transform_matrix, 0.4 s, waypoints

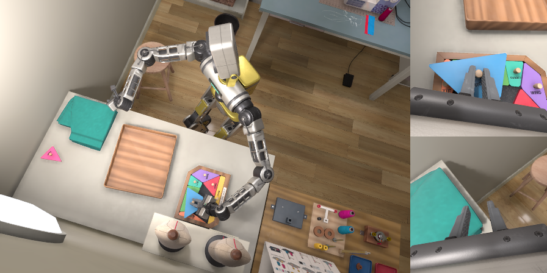R 568 -332 110, 15 -68 -72, -97 -22 1, 33. L 483 409 90, 35 -61 -72, -87 -49 -1, 14. Base. Camera 669 513 1648, -27 -23 -94, -83 55 10
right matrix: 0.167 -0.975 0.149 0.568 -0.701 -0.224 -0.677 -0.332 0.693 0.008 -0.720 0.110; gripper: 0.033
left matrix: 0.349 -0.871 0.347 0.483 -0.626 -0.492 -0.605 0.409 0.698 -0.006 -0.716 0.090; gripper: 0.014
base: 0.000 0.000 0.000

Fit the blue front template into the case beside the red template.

right matrix: 0.167 -0.975 0.145 0.568 -0.703 -0.220 -0.677 -0.332 0.692 0.011 -0.722 0.110
left matrix: 0.167 -0.971 0.168 0.431 -0.699 -0.237 -0.675 0.419 0.695 -0.005 -0.719 0.080; gripper: 0.000
